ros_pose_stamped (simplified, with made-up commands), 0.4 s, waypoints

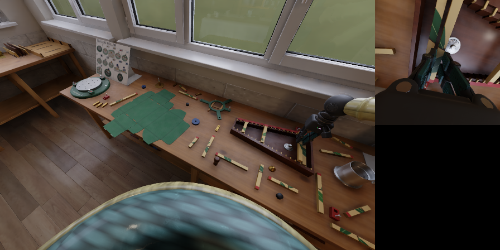R 679 -465 805, 0 0 -100, 25 97 0, 16. Base. Head 15 49. Camera 125 19 1393, 63 17 -76, 26 -97 0
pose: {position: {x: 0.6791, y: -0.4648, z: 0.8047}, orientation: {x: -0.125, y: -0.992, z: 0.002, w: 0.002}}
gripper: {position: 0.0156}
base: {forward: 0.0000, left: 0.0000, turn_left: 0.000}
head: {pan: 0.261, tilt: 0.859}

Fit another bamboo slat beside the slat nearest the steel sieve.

pose: {position: {x: 0.6790, y: -0.4653, z: 0.7977}, orientation: {x: -0.125, y: -0.992, z: 0.002, w: 0.002}}
gripper: {position: 0.0097}
